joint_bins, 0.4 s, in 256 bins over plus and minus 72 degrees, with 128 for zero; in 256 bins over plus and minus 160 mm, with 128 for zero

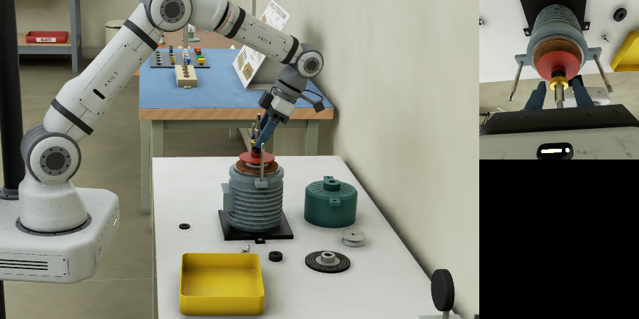R joints -26 35 82 8 90 14, 500 250 950, -46 -8 -88, 18 -98 0, 48. Torso joints 407. Base. Camera 558 -1609 1531, -5 95 -32, 100 6 3

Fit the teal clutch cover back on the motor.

128 125 124 128 135 129 111 128 128 128 128
